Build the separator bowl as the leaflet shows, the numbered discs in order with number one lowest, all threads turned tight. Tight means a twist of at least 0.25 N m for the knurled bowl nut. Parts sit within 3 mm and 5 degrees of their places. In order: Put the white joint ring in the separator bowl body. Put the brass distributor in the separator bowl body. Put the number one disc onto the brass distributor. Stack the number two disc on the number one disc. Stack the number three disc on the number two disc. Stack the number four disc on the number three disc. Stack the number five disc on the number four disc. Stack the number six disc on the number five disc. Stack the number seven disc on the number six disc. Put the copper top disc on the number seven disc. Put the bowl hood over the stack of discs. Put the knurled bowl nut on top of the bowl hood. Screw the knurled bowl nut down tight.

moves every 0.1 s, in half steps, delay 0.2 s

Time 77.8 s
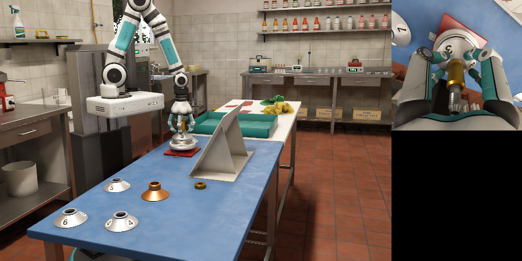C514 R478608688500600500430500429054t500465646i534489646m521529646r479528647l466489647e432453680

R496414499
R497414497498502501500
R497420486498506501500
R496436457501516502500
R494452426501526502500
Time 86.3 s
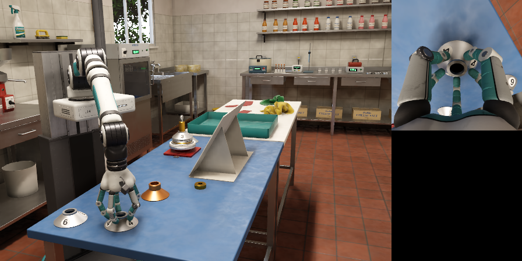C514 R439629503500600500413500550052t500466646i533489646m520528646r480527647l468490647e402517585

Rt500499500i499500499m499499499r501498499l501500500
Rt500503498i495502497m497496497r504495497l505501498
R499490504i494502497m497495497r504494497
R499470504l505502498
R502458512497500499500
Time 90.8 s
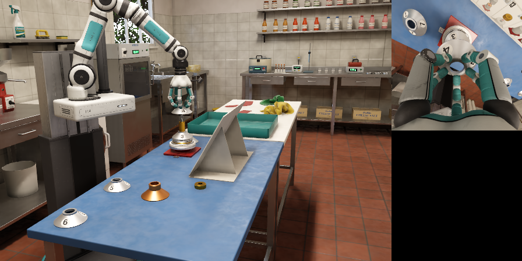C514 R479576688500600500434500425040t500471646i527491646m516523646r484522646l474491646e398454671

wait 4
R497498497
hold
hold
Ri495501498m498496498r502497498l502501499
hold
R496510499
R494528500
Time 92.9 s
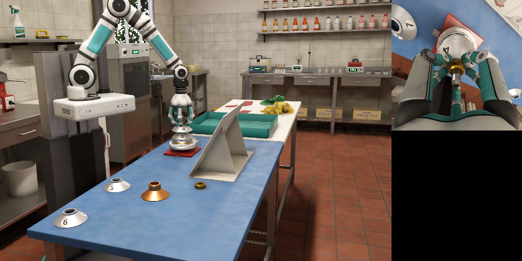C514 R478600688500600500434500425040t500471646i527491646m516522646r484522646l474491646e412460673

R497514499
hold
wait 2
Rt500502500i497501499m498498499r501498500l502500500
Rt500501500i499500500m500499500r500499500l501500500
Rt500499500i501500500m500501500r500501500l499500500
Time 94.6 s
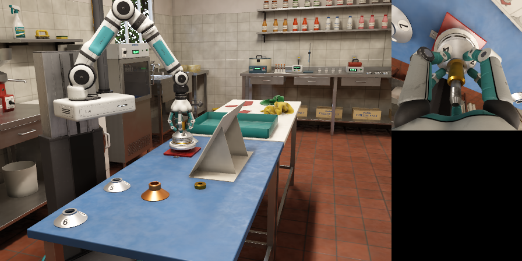C514 R478606688500600500434500425051t500466646i532489646m520527646r480527646l468489646e416463674

hold
R498474501
R498448501
R496426499
R495418498
R497418491501502496500
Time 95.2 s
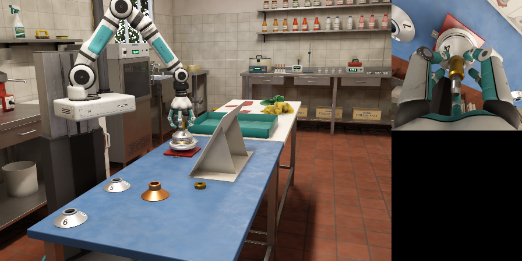C514 R479601688500600500434500425055t500465646i534489646m521529647r479529647l466489647e413461674

R499426479502504487500
R503438453504512473500
R506452424505520460500
R508476400504526450500
R506498388503528448500
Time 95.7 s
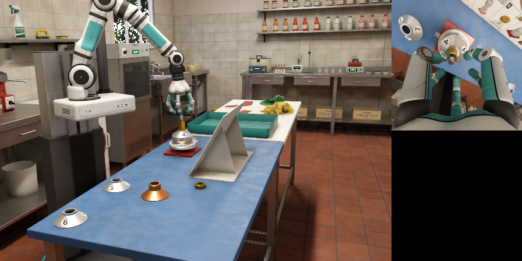C514 R479580681515599502430512430055t500465646i534489646m521529647r479529647l466489647e391451667

R496516383500530462500
R483528383497530480500
R470538388498530494500
R457542388499530504500
R448540391501530508500
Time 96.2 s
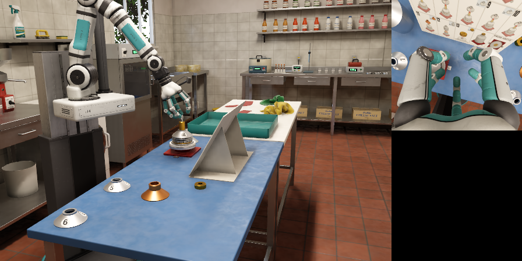C514 R480582651546589495422537450055t500465646i534489646m521529647r479529647l466489647e385450661

R438540394504530511500
R431540397504532511500
R427540400504532511500
R422540404504532511500
R419538407504534511500
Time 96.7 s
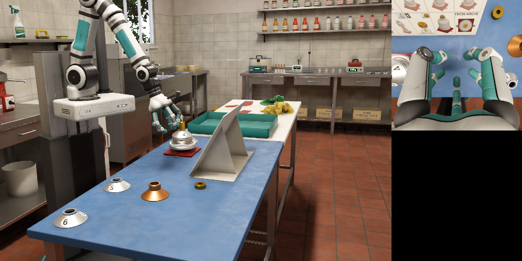C514 R465593623535592486408531475055t500465646i534489646m521529647r479529647l466489647e389451653

R416538409503534509500
R412536410505534509500
R411534412504534507500
R411532412504534507500
R410532417504534507500
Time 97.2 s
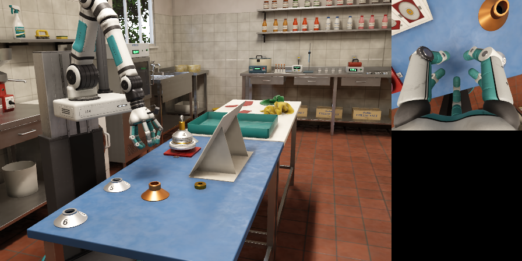C514 R443603599523596481403524506055t500465646i534489646m521529647r479529647l466489647e391454641

R414530422504532505500
R425524435504528505500
R440518449506522504500
R461512467503514503500
R479506482501506502500
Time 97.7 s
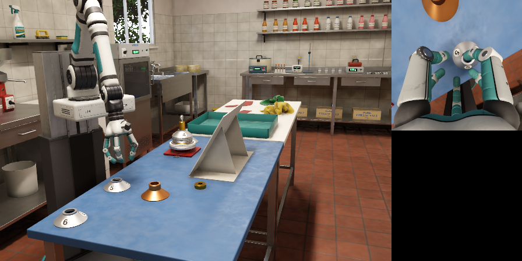C514 R424610580514597480407520532055t500465646i534489646m521529647r479529647l466489647e390458630

R491502493
R497500497500502500500
hold
R498498501
hold
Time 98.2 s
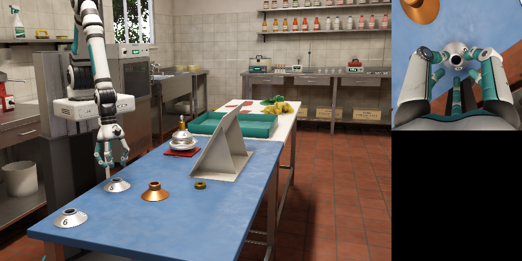C514 R419612575511598481410518539055t500465646i534489646m521529647r479529647l466489647e389459626

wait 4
R499498503
hold
hold
hold
R499516503506498504500
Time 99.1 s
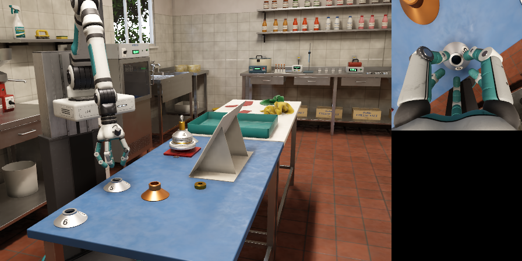C514 R419612576511598481410518539055t500465646i534489646m521529647r479529647l466489647e389459626

R499534503513498508500
R501544502521500512500
R500546500524500513500
R500544500518498511500
R498540501511498507500
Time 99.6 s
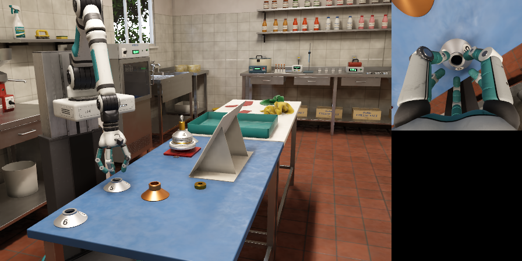C514 R419620576503600495408505540055t500465646i534489646m521529647r479529647l466489647e395466617

R498532501505500502500
R499526503
R498514501
hold
hold
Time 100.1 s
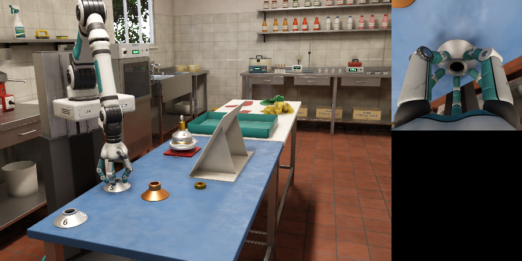C514 R419629577500600500408500540055t500465646i534489646m521529647r479529647l466489647e398472611

hold
Rt500503501i498501501m498497500r502497500l504501500
Rt500506501i495502501m496494500r504494500l507502500
Rt500509500i491503500m494491500r506491500l507502500
Ri495502500m497495500r503495500l506502500
Rt500503498i497501498m498497498r502497498l504501498
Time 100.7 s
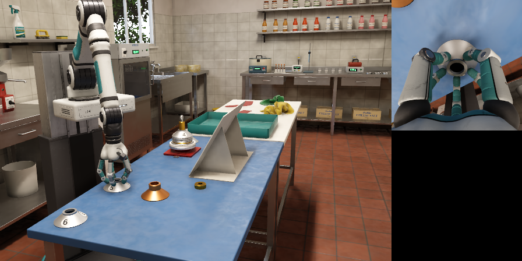C514 R419629576500600500408500540048t500468647i531490647m519526647r481526647l470490647e398473611

Rt500504497i494502496m496494496r504495496l507502496
R499490503i494502497
R499468503499500498500l506502498
R511448507494496496500m497496498l504501499
R530438513487490492500
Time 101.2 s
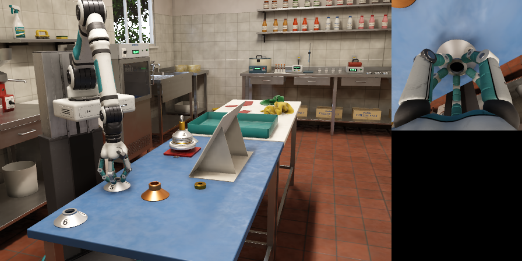C514 R419626577500600500408500540040t500472646i528491646m517523646r484522645l473492645e397470613

R552436522478484486500
R572434530469480479500
R587436538471476478500
R597442541480472484500
R603448547487470487500
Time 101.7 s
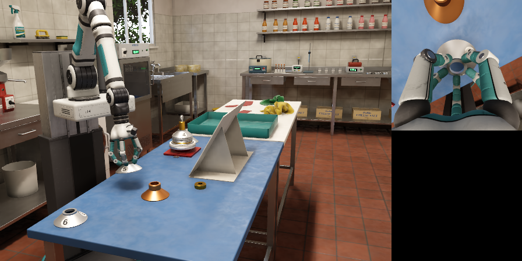C514 R435609583516597480405520523040t500472646i527491646m517523646r484522645l473492646e394458631

R602452556492470488500
R590452571492470490500
R570448588495470491500
R548444602495472491500
R525442610497472491500
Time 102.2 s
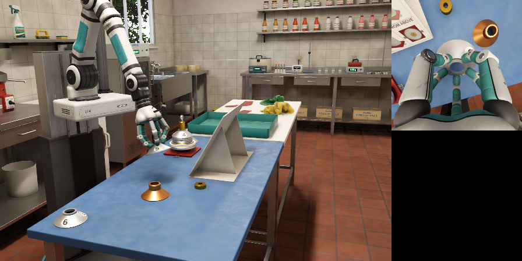C514 R459597597530593478405529496040t500472646i527491646m517523646r484522645l473492646e394455643

R510442615498472494500
R502442616503472501500
R502446618504470505500
R503452620504468507500
R508460620504466507500
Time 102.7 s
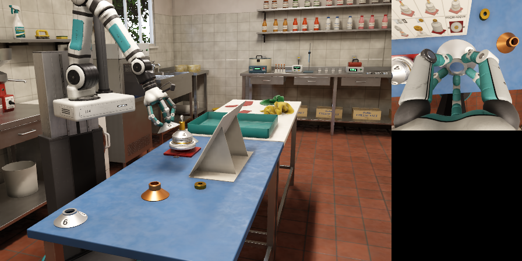C514 R464581627538591484410533471040t500472646i527491646m517523646r484522645l473492646e379449659

R512468621504464505500
R521476622504464511500
R529486621505464526500
R538498616504466541500
R544506610500470549500
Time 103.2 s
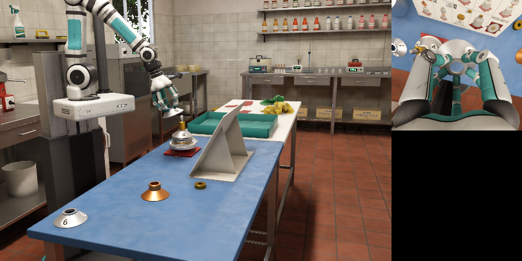C514 R468573660533594497421526445040t500472646i527491646m517523646r484522645l473492646e368448664

R541512596500474542500
R536516579500480525500
R523514554499486511500
R510508530
R505502513503498501500
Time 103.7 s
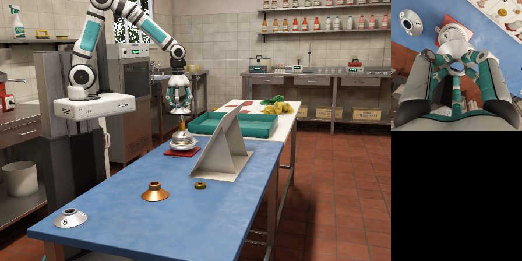C514 R478576686500600499433500426040t500472646i527491646m517523646r484522645l473492646e397453670

hold
hold
hold
R498498501
R498502501
R496518499
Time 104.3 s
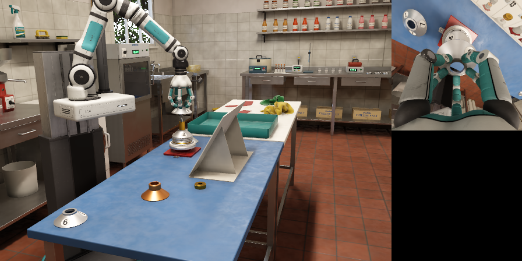C514 R479576688500600500433500426040t500472646i527491646m517523646r484522645l473492646e398454670

R495538498
R495552498
R497558499
R497558499
R497556499
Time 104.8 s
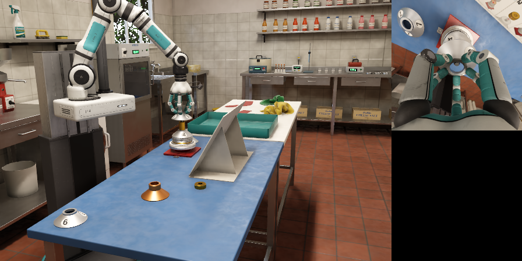C514 R478587688500600500433500426040t500472646i527491646m517523646r484522645l473492646e404456672

R497554499
R497552499t500503499m498496498r501497499l505500498
R497542499
R498530501
R498514501
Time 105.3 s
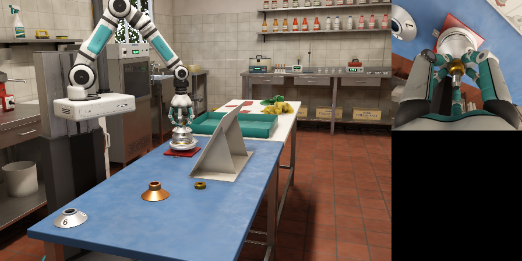C514 R478602688499600500433500426040t500472646i527491646m517523646r483522645l474491646e414462674

hold
Rm497496499r503497499l504501499
hold
Rt500503499i497501499m498497499r502498499l503501499
R497500499t500501500i499500500m499499500r501499500l501500500
Rt500499500i501500500m500500499r499500500l499500500
